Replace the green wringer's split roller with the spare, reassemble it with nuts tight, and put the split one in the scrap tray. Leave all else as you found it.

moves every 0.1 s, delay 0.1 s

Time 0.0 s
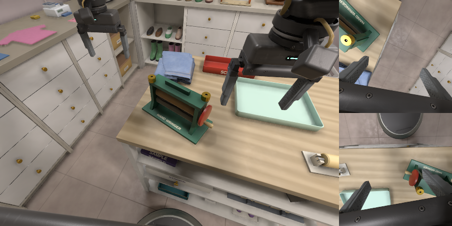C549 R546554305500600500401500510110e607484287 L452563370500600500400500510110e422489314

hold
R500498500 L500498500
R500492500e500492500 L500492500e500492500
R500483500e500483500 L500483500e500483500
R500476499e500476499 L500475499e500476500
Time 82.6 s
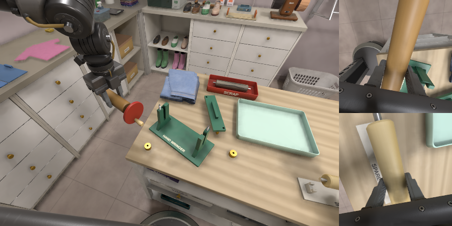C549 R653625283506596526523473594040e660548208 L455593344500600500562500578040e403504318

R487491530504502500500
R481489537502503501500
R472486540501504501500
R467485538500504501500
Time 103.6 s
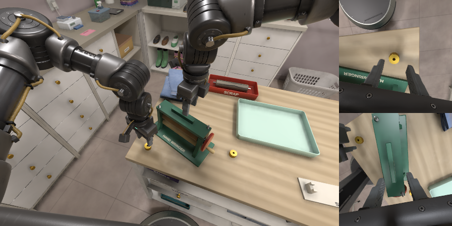C549 R522595337500600500553500585047e574505314 L479630327500600500423500563047e425535336

R552504480500468500500
R553505479500466500500e549493483
R552506479499466499500
R551508479499467499500
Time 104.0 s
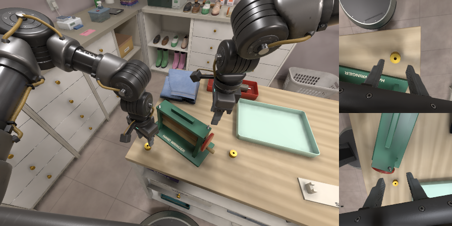C549 R543596329500600501510499599047e594502308 L479630327500600500422500563047e425535336

R547516481499468500500
R538525485500469500500
R529537488500469500500
R522546491500468499500
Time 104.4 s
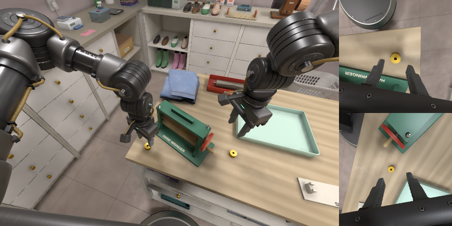C549 R560604322500600501465499594047e611505302 L479630327500600500422500563047e425535336

R516550493500470499500e509533511
R513551495500473500500e506534511
R510541496500481500500
R507528497500490500500e505525506
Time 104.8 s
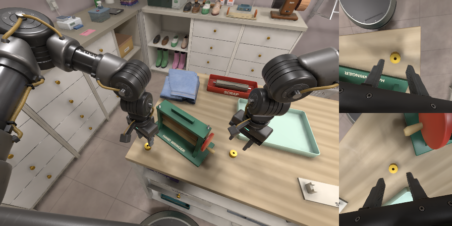C549 R567624319500600500432500573047e616518306 L479630327500600500422500563047e425535336

R504515498e505518503 L500500499
Re503511501
hold
L500500500
